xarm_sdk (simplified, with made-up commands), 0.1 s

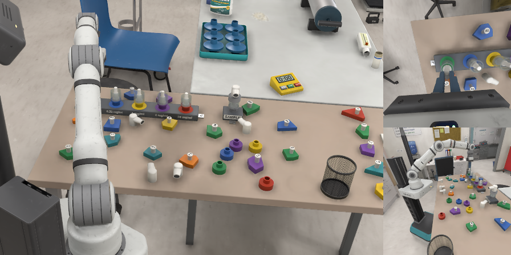R 580 465 134, 1 0 -100, 48 -88 0, 11. Base. Camera -646 -695 1109, 70 41 -58, 54 -84 5
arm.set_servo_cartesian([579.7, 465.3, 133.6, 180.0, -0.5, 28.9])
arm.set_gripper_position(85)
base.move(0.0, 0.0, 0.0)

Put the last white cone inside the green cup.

arm.set_servo_cartesian([579.9, 465.3, 120.2, 180.1, -0.5, 28.9])
arm.set_gripper_position(0)
base.move(-0.2, 0.0, 0.0)
